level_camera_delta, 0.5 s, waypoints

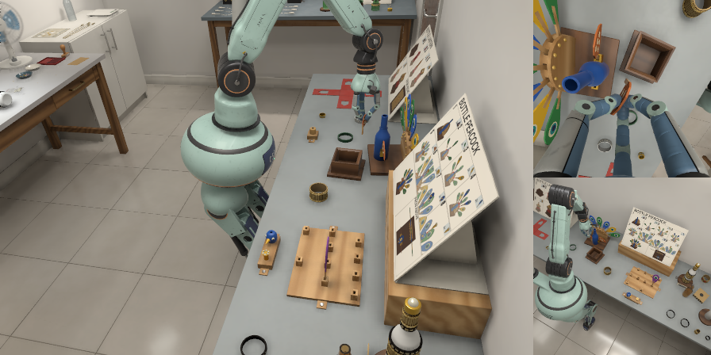R 280 700 1271, -1 99 -15, -90 6 44, 0, tips 0 -9 147, 6 4 146, -5 5 146. Base. Camera 1650, -4 59 81, 100 8 0

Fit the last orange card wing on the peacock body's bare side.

R545517526497467506509t499518490i486485488m518487486
